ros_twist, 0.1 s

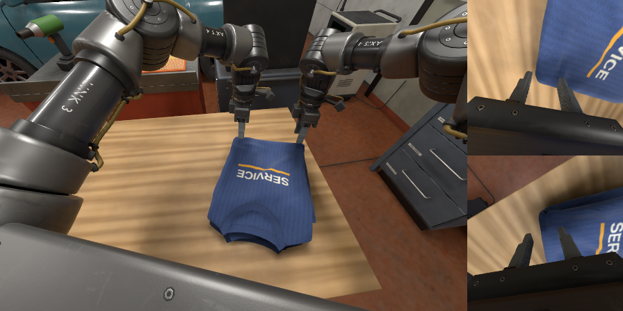R 613 -124 111, -11 -1 -99, -99 -9 11, 45. L 594 81 111, -11 -1 -99, -99 -8 11, 45. Base. Head 12 52. Camera 125 15 560, 61 13 -78, 20 -98 0

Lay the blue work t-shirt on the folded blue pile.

right_twist: {linear: {x: -0.014, y: -0.003, z: 0.091}, angular: {x: -0.01, y: -0.05, z: 0.00}}
right_gripper: {position: 0.049}
left_twist: {linear: {x: -0.003, y: 0.013, z: 0.088}, angular: {x: 0.06, y: -0.12, z: 0.00}}
left_gripper: {position: 0.048}
cmd_vel: {linear: {x: 0.000, y: 0.000}, angular: {z: 0.00}}
head: {pan: 0.00, tilt: 0.00}
